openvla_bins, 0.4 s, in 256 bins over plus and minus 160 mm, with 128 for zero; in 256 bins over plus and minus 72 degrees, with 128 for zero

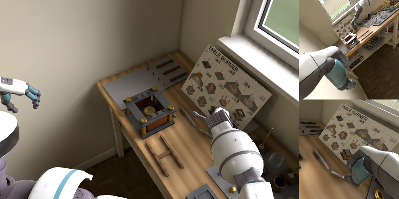R 295 130 1243, -7 57 82, 59 -64 49, 22, tips 21 37 153, 33 79 155, 9 79 155. L -519 29 1105, 1 66 75, -93 28 -23, 58, tips 21 -19 153, 30 -97 154, 6 -97 155. Base. Camera 1100, 0 -66 -75

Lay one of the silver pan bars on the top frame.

129 138 138 128 128 128 47 128 128 128 128 128 128 128 128 128 128 128 128 128 128 128 124 128 128 128 128 128 128 128 128 128 128 128 128
